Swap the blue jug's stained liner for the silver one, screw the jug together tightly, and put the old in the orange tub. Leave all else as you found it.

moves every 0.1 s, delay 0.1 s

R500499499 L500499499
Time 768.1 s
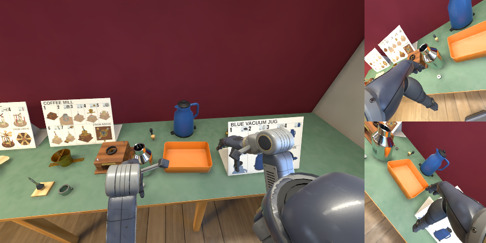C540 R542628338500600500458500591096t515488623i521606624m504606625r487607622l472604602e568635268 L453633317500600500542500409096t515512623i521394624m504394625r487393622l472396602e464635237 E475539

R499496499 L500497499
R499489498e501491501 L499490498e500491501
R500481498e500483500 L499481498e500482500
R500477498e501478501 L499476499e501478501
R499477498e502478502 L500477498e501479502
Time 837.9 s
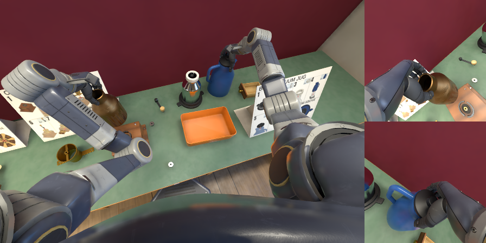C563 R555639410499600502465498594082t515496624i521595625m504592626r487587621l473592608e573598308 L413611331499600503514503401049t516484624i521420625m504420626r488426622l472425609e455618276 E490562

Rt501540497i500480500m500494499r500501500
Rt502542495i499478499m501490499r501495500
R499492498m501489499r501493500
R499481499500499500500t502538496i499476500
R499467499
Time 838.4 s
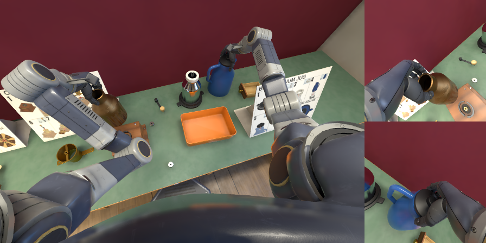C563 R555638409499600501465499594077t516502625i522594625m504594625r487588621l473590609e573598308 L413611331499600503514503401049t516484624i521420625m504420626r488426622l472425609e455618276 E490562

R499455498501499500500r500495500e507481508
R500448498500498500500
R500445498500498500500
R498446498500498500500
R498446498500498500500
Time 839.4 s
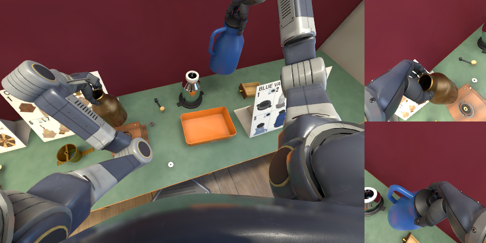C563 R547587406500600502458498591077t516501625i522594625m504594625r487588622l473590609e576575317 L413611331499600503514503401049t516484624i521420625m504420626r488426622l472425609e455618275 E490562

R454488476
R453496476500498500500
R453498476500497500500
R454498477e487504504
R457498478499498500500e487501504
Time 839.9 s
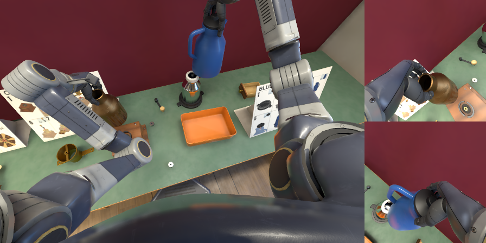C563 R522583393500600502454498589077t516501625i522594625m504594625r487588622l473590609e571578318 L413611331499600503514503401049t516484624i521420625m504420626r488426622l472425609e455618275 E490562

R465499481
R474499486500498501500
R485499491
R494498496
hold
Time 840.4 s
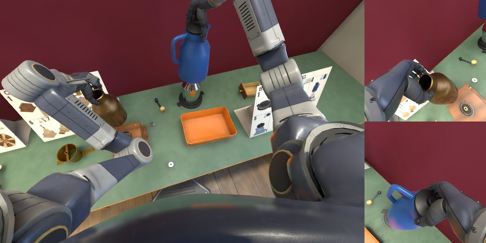C563 R507583386499600502451498587077t516501625i522594625m504594625r487588622l473590609e565580320 L413612331499600503514504401049t516484624i521420625m504420626r488426622l472425609e455618275 E490562

hold
hold
hold
R500511498i497476499r502496500
R501525498
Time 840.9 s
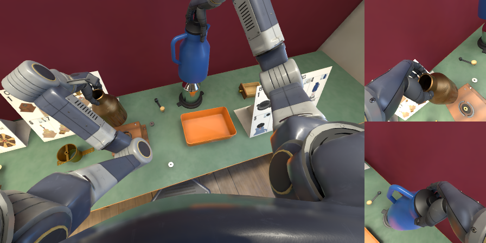C563 R507584387499600502451498587077t516501625i522594625m504594625r487588622l473590609e565580320 L413611331499600503514504401049t516484624i521420625m504420626r488426622l472425609e455619275 E490562

R501538498
R501546498e504528487
R500550498499500501500e504528485
R500550498e502527484
R500549498500500500500
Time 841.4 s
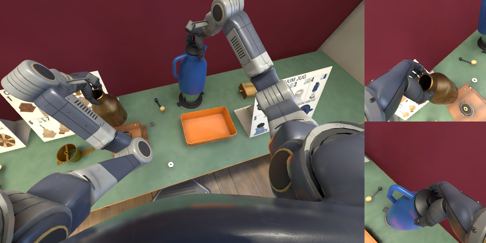C563 R507608387498600501452499587077t516501625i521594625m504594625r487588622l473590609e567593313 L413611331499600503514503401049t516484624i521420625m504420626r488426622l472425609e455618276 E490562

R500546498
R500537498
R500527498
R500517499
R500511498
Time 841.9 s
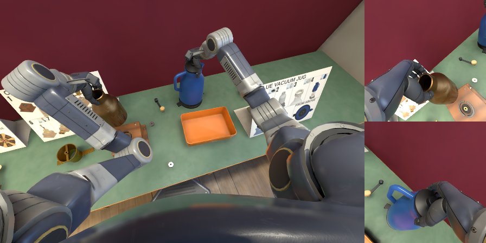C563 R507631386498600501452499587077t516501625i521594625m504594625r487588622l473590609e566606305 L413611331499600503514504401049t516484624i521420625m504420626r488426622l472425609e455618276 E490562

R500509498
R500508498t500538496r501495500
R500503499
hold
hold
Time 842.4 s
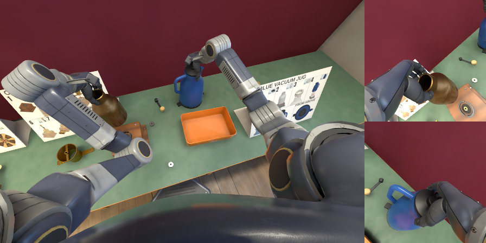C563 R507634387499600501452499587077t516501625i521594625m504594625r487588622l473590609e566607304 L413611331499600504514504401049t516484624i521420625m504420626r488426622l472425609e455618276 E490562

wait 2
R500501498t500520500i499488501m501494500r501498500
Rt500499500i500499500m500499500r500499500
Rt500499500i500502500m500502500r500502500l500501499
Rt500498500i500503500m500503500r500503500l500503499
R500500498t500497500i500503500m500504500r500504500l500505498
R500498498501500500500t500493500i500507500m500507500r500511500l500510496
R500495496505500502500t500490499m500509500r501513500l499511495
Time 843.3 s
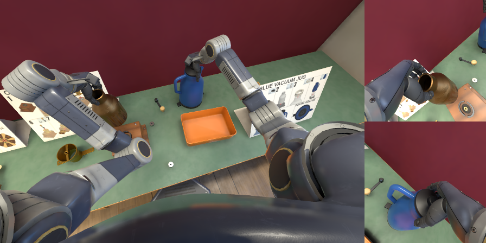C563 R507635387498600501452499587084t516498625i521598625m504597625r487591622l473593608e566607304 L413611331499600503514503401049t516484624i521420625m504420626r488426622l472425609e455618276 E490562

R498492492510500505500i500505499r501509500l499510495e508512484
R494491489514498507500i500502499r500507500
R487490488515495508500
R477492489513492508500r500503500
R469494491512489508500i500504499
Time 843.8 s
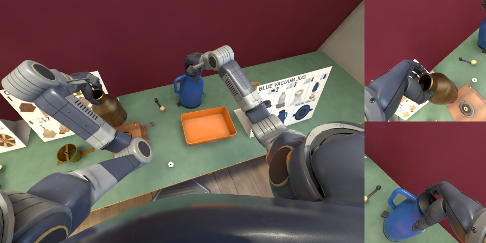C563 R504631384488597520450477583096t516488623i521602625m504606625r487606622l472604602e568615294 L413611331499600503514504401049t516484624i521420625m504420626r488426622l472425609e455618276 E490562

R466496495511489508500
R468497501509491507500
R471497514506494505500
R475498529503496503500
R484499541501497502500
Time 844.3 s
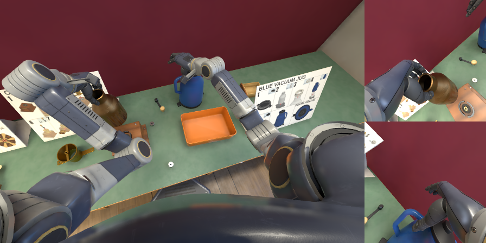C563 R486629385472590533441456568096t516488623i521606624m504606625r488607622l472604602e564617294 L413611332499600503514504401049t516484624i521420625m504420626r488426622l472425609e455618276 E490562

R496500549501498501500t498502501
R513499549501498500500
R529498542501498500500t497503501
R543498529501498501500t497504501
R550499513501497501500e512493502
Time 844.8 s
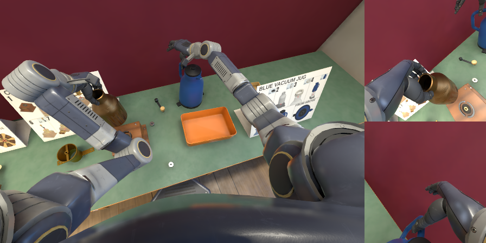C563 R488629409469590532438456565096t517486623i521606624m504606625r488607622l472604602e559603310 L413612331499600503514504401049t516484624i521420625m504420626r488426622l472425609e455618275 E490562

R552499495501497500500t496501500e523502491
R549499480501497500500e528512481
R539500465500497500500t497497499
R526500454500497499500
R509500448500497499500t499495498
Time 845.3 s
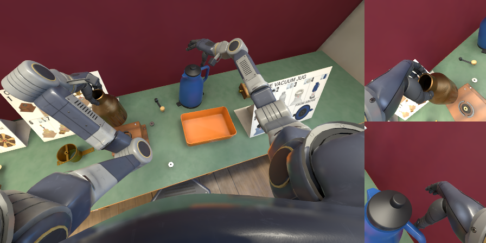C563 R513628405467589531435454561096t513492624i521606624m504606625r488607622l472604602e571606302 L413611331499600503514503401049t516484624i521420625m504420626r488426622l472425609e455618275 E490562

R493500447499496500500t501495498
R476500453e500517474
R464500462499497500500t502497499e495512484
R454500475499497500500e489506499
R448500490499497500500t503499500e486499514
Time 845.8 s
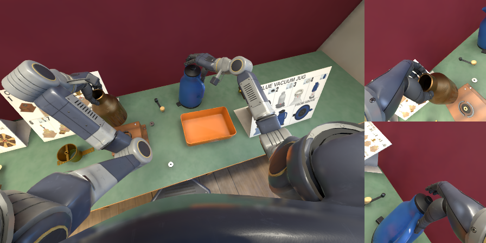C563 R507629380466589530432454557096t511487622i521606624m504606625r488607622l472604602e574619285 L413611331499600504514504401049t516484624i521420625m504420626r488426622l472425609e455618276 E490562

R449500507500497500500t506500501e484490528
R454500522500497500500t506501501
R465500536500497500500t506503502
R479499545501498501500t504504502
R497498549501498501500t501505502
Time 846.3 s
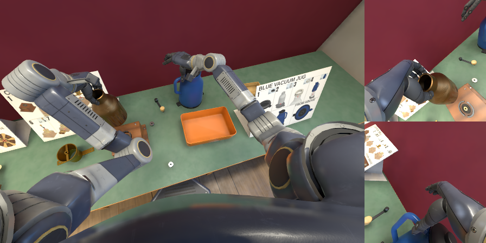C563 R481630390464590526428456553096t518484622i521606624m504606625r488607622l472604602e562609304 L413611332499600503514504401049t516484624i521420625m504420626r488426622l472425609e455618276 E490562

R513499548501498501500t499506502
R529498540501498501500t497506502
R540499529501498500500t496504501
R540499515501498500500t494502500
R533499504501498500500t494500500 Lt501473493
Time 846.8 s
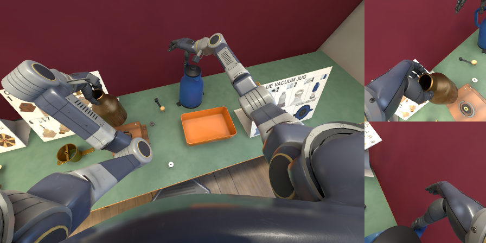C563 R491629410462589525426455550096t520491624i521606624m504606625r488607622l472604602e556598314 L413611331499600503514504401049t516484624i521420625m504420626r488426622l472425609e455618276 E490562

R519499500t495498499
R507499498t496497499
R501499498t497496499
Rt498495498
hold
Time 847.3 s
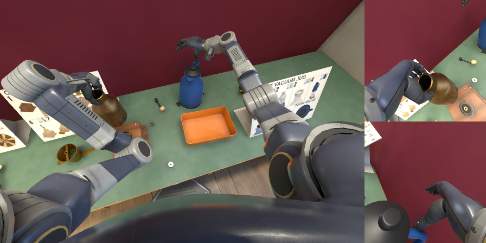C563 R500629412462589525426455549096t514491624i521606624m504606625r488607622l472604602e558597314 L413611331499600503514504401049t515484624i521420625m504420626r488426622l472425609e455618276 E490562

Rt499496499
hold
Rt500497499
R500497498500499499500t500499500i500498501m500498500r500498500l500499501
R498488497499496497500
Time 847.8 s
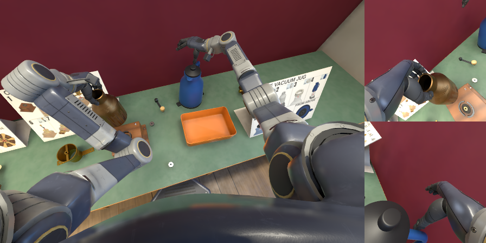C563 R500629412462589525426455549096t513488623i521606624m504606625r488607622l472604602e558597314 L413611331499600503514504401049t515484624i521420625m504420626r488426622l472425609e455618276 E490562

R496479496497494495500
R500478492496493493500t501501500e501475513
R507482486495493491500
R517490479494494489500t501502501
R522498473494494487500
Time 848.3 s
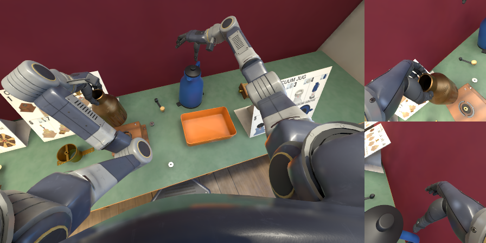C563 R500621409470594516416466543096t514488623i521604625m504604625r488605622l472603603e560588318 L413611331499600503514504401049t515484624i521420625m504420626r488426622l472425609e455618275 E490562

R517503468494493487500
R509505465494492487500
R501507467495492488500
R497509471496492490500
R497515479497494494500e502503498 Lt503472494
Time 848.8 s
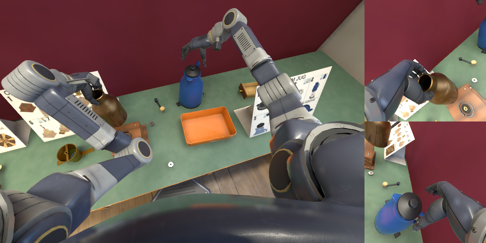C563 R508623392492600503406491533096t515490624i521604625m504604625r488605622l472603603e568589315 L413611331499600503514504401049t515484624i521420625m504420626r488426622l472425609e455618276 E490562

R498521488499497497500e500505498
R499523495
R500520498
R500512498
hold
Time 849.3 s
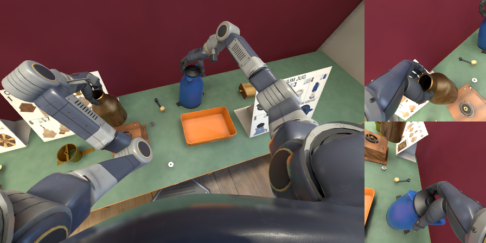C563 R508634386498600501404498528096t515490624i521604625m504604625r488605622l472603603e568593313 L413612331499600503514504401049t515484625i521420625m504420626r488426622l472425609e455619276 E490562

hold
hold
hold
Rt500509501i500498501m500492500r500492500l500495503
Rt500513501m500488500r500488500l500493504
Rt500510501i500499500m500488500r500489500l500492504
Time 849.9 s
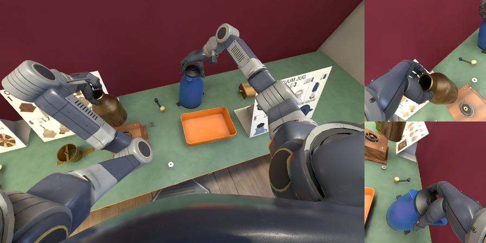C563 R508635386498600501404498528096t515491624i521605625m504602625r488603622l472602604e568593313 L413612331499600503514504401049t515484625i521420625m504420626r488426622l472425609e455619276 E490562

R499501499t501501501i500499500m500498500r500495500
R499504499t501516505i499491502m501497500r500502500l500501500
R500507499t501531505i499484504m501494500
R501509498t500540501i499479504m500490500
R502511498
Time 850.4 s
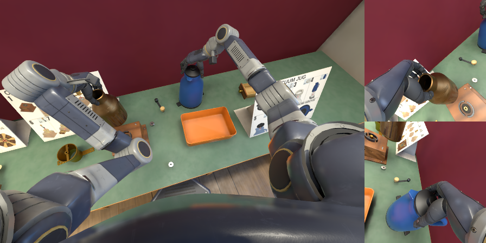C563 R507636387498600501404497528085t515498625i521602625m504594625r488595622l472595607e568594313 L413612332499600504514504401049t515484625i521420625m504420626r488426622l472425609e455619276 E490562

R502514499t501535501i499479504
R502517499t502535500i499481503
R502519499
R502521499
R502521499
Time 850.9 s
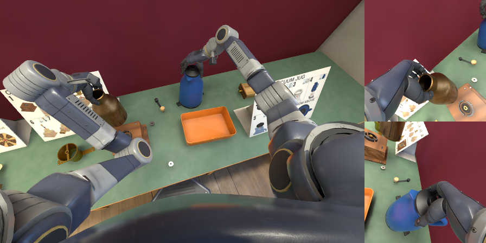C563 R507636388497600502404497528083t514499626i521602625m503594625r488596622l472595607e567594315 L413612332499600504514504401049t515484625i521420625m504420626r488426622l472425609e455619277 E490562

R502522499
R502524499
R502527499
R502528499498502498500
R503527499498505498500
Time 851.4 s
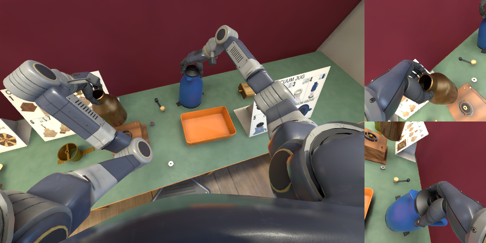C563 R507636389497600503404496528084t514499625i521602626m503593625r488596622l472595607e567594316 L413611333499600504514504401049t515484625i521420625m504420626r488426622l472425609e455619278 E490562

R503527499498510499500
R502526499497514499500
R502525499497516498500
R502524499498517498500
R502524499498518499500
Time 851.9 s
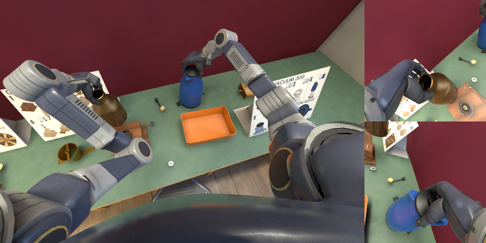C563 R507636389498600502413497549083t513499625i522601626m504593625r488596622l472595607e570598312 L413611333499600504514504401049t515484625i521420625m504420626r488426622l472425609e455619278 E490562

R502524499498518499500
R502523499498518498500
R502523499497518499500
R502523499497518499500
R502523499498518498500
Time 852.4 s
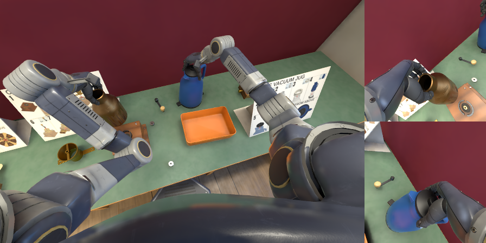C563 R507636389497600503431496572083t508499625i523601626m504594625r488596622l472595607e572601309 L413611333499600504514504401049t515484625i521420625m504420626r488426622l472425609e455619278 E490562

R502523499498519498500
R502523499497519499500
R502524500497520499500t511535501
R503524500497520499500
R503523500496520498500
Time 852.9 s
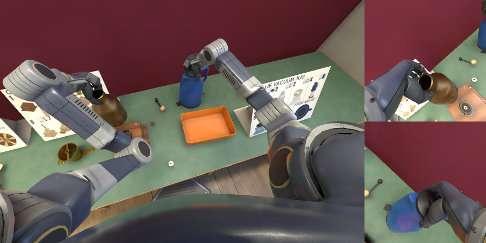C563 R506636389498600504456495590082t501500624i525600626m504594625r488596622l472595607e570604307 L413611333499600504514504401049t515484625i521420625m504420626r488426622l472425609e455619278 E490562

R503523500496521498500
R503523500496518499500
R504523500t516534503i495483503
hold
R506523500
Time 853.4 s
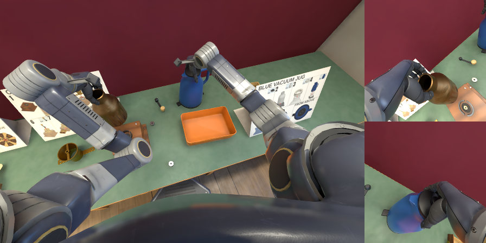C563 R505637389499600506478494597081t497501623i527600626m505594625r488596622l472595607e567606307 L413611333499600504514504401049t515484625i521420625m504420626r488426622l472425609e455619278 E490562

hold
R506524500
Lt504472493
hold
hold
R506522500495500499500t509517503i497492502m500496500l500501500
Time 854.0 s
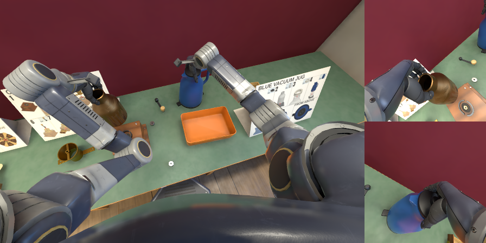C563 R505637389499600506478494597081t497500623i527599626m505595625r488596622l472595607e567606307 L413611333499600504514504401049t516484625i521420625m504420626r488426622l472425609e455619278 E490562

R507519501495496499500t500501500i500501500m500499500l500501500
R507515501496495499500t499499500i500501500m500501500r500502500
R506508501497495500500t496498499i501500500m500502500r500503500l500502499 L503499503t501472493
R505498500498496500500t497501499i500498500m500504500r500505500l500504498 L512498502500501500500
R505490499499498500500t501501500i498499500m500509500r500507500l500508496 L523498502500502500500
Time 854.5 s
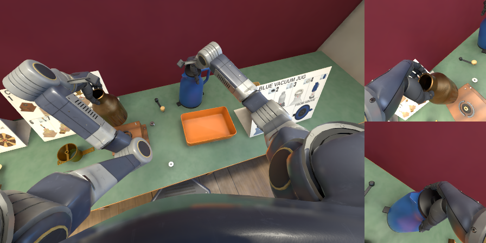C563 R506638387499600502469497595093t499492622i528604625m505597625r488598622l472596607e569605305 L414611332500600503514503401049t517484624i521420625m504420626r488426622l472425609e456619276 E490562

R503479499t509498501i496501499m500509500r500507500 L534498503500503500500
R502469498500499500500t513496501i495503499r500505500l499506497 L542498505500505500500
R507462494500496500500t513496501i496503499e509484508 L547499506500506500500
R515460490500493501500e517485503 L549499507500506500500
R528465483501488501500t504498500i499501500 L550499507501505500500
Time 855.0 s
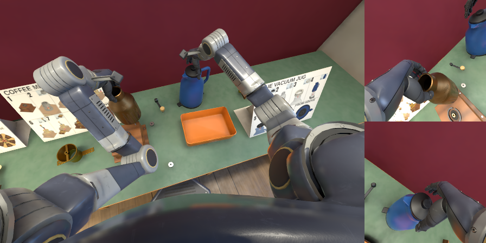C563 R508626386499600502465497594096t510490623i522605624m505606625r488606622l472604602e571601307 L432611335500600503507503400049t516484624i521420625m504420626r488426622l472425609e461620270 E490562

R538473478502484501500t502499500 L551500507501505499500
R542478476502483501500 L551501506500506499500e515499491
R541480476501483501500 L550501504500506500500e515498492
R532483481501486501500 L550502502500506500500e513499491
R522488487501490501500 L549503501500506499500
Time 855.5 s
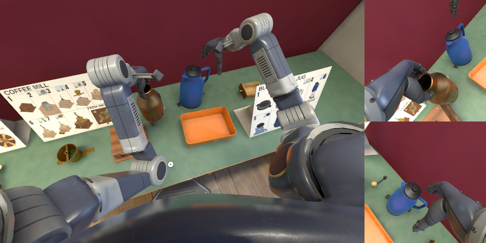C563 R527611376496600505441494580096t515488623i521606624m505606625r488606622l472604602e585600298 L460612339500600503496503400049t516484624i521420625m504420626r488426622l472425609e469621264 E490562

R510494492500494500500 L549504499500506499500
L548505498501506500500
L549506496501506500500
L549507494500506499500
L549508492500506499500
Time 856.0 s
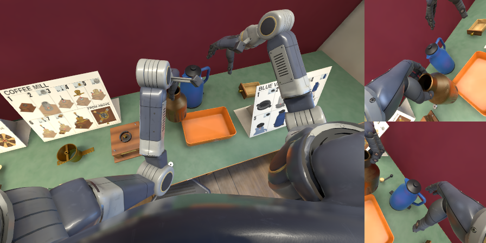C563 R533608372495600505433493574096t515488623i521606624m505606625r488606622l472604602e588600296 L491616339500600503484503401049t516484624i521420625m504420626r488426622l472425609e475620259 E490562

L548508491501505500500e511498491
L548508491501505500500e512496492
L547508491500506499500e511495495
L543508491500505499500t501473493
L537507492500504499500
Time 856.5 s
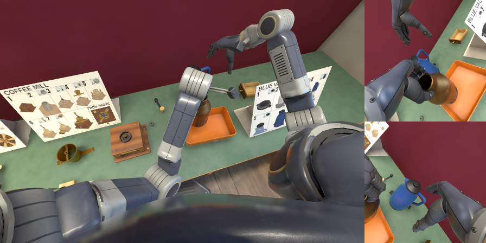C563 R533608372495600505433493574096t515488623i521606624m505606625r488606622l472604602e588599296 L516621335501600503474503403049t516484624i521420625m504420626r488426622l472425609e479619255 E490562

R499499499 L528504494500504499500
L518502496501503500500
L509500497
hold
hold
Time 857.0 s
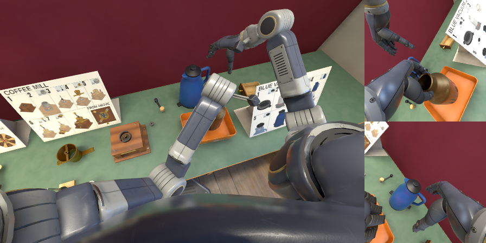C563 R533608372495600505433493574096t515488623i521606624m505606625r488606622l472604602e588599296 L530624333501600503469504405049t515484624i521420625m504420626r488426622l472425609e482617255 E490562

hold
hold
hold
hold
hold
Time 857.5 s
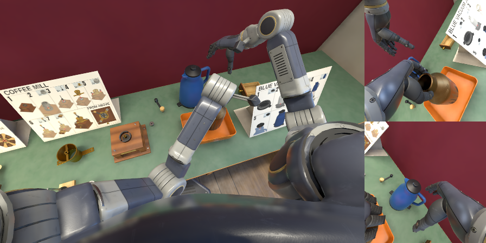C563 R533608372495600505433493574096t515488623i521606624m505606625r488606622l472604602e588599296 L530624333501600504469504405049t515484624i521420625m504420626r488426622l472425609e482617255 E490562

L498498499
hold
hold
hold
L499511498
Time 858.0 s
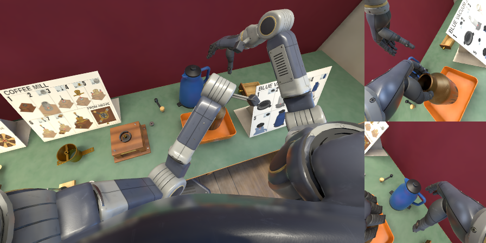C563 R533608372495600505433493574096t515488623i521606624m505606625r488606622l472604602e588599296 L530624333501600504469504405049t515484624i521420625m504420626r488426622l472425609e482617255 E490562

L499524498
L499531498
L499531499
L499527498
L499520498
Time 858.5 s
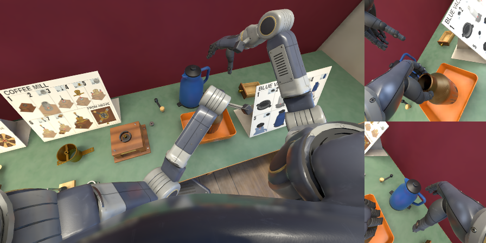C563 R533608372495600505433493574096t515488623i521606624m505606625r488606622l472604602e588599296 L530636333501600504469504405049t515484624i521420625m504420626r488426622l472425609e477621252 E490562

L499513499
L499508499
L499503499
hold
hold
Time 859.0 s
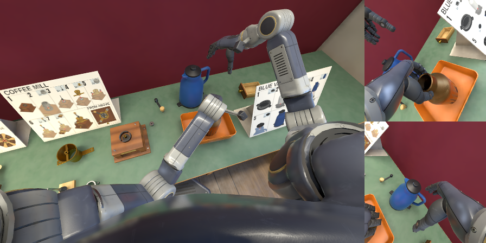C563 R533608373495600505433493574096t515488623i521606624m505606625r488606622l472604602e588599296 L530644333501600504469504405049t515484624i521420625m504420626r488426622l472425609e474623250 E490562

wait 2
L499501499t501486498i499510499m500504499
Lt499500500i500501500m500501500
Lt500501500i500498500m500498500r500498500l500498500
L498498499t500502500i500497500m500497500r500497500l500497500
L498487499t500503500i500496500m500496500r500495500l500495500
L498475497t500509500i500493500m500493500r500488500l500489500
R499499498 L491471492t500515500i500486500m500486500r500483500l500485498e507496499
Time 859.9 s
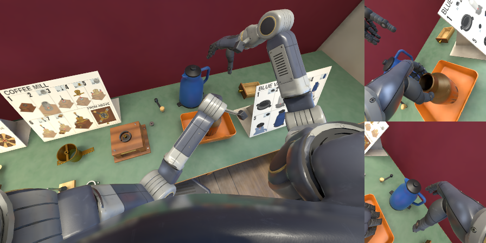C563 R533608373495600505433493574096t515488623i521606624m505606625r488606622l472604602e588599296 L529640333501600504469504405057t515488624i521416626m504416626r488422622l472420610e476622251 E490562

L482471485t500517500i500487501m500484500r500481500l500485496
L473474478501500500500t500511500i500491500m500490500r500487499
L466478473l500495498
L463480472501500499500
L466481473501500499500r500499500
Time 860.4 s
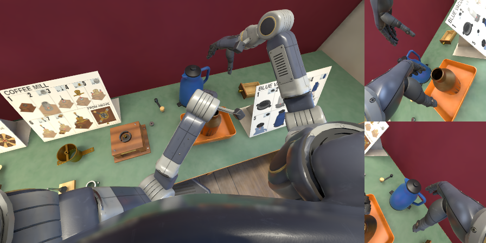C563 R533608372495600505433493574096t515488623i521606624m505606625r488606622l472604602e588600296 L518627325502600505469505405089t515506625i521403627m504401626r488401622l472403606e472625247 E490562

L474485479i500496498l500499500
L482489485i500496498l500498499
L490494491500500501500i500496498
Li500496498
L499500499i500496498
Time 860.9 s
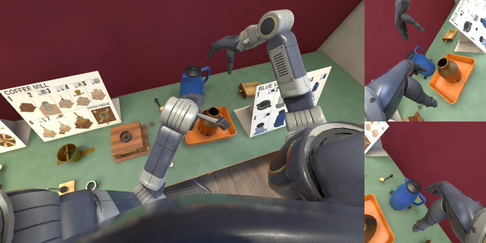C563 R534608373495600505433493574096t515488623i521606624m505606625r488606622l472604602e588600296 L506620315502600507469507405088t515506625i521405627m504401626r488400622l472402606e467628244 E490562

Li500496498
Li500496498
Li500496498
Li500496498
Li500496498
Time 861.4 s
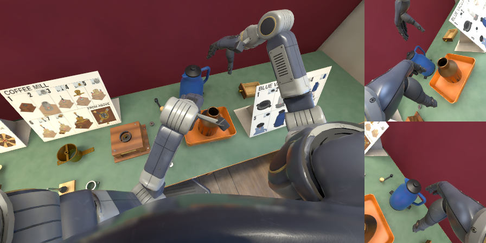C563 R533608373495600505433493574096t515488623i521606624m505606625r488606622l472604602e588599296 L506620315502600507469507405088t515506625i521405627m504401626r488400622l473403606e467628244 E490562

hold
Li500495498
hold
hold
